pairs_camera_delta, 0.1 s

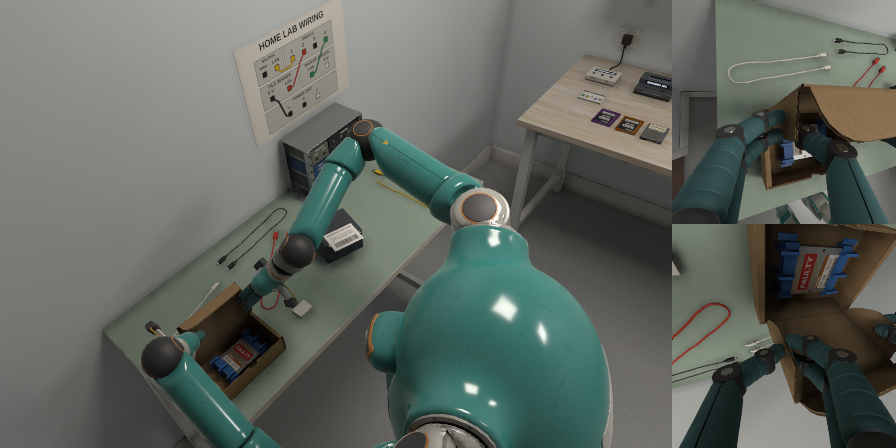R -207 180 1195, -54 53 65, -53 39 -76, 0, tips 0 -7 145, 12 9 146, -12 8 147. L -322 274 1113, -8 17 98, 71 -68 18, 0, tips 0 10 146, 12 -6 147, -12 -7 146. Base. Camera 1077, -9 -71 -70

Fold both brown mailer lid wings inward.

R: position x=-2 y=+7 z=-3 rotation rx=-0.3 ry=+2.0 rz=+8.8 thumb thumb_x=+0 thumb_y=+9 thumb_z=-5 index index_x=+0 index_y=-6 index_z=-3 middle middle_x=+0 middle_y=-10 middle_z=-4 | L: position x=+7 y=-2 z=+4 rotation rx=+4.8 ry=-5.4 rz=-5.9 thumb thumb_x=+0 thumb_y=-10 thumb_z=-5 index index_x=+0 index_y=+7 index_z=-4 middle middle_x=+0 middle_y=+9 middle_z=-3
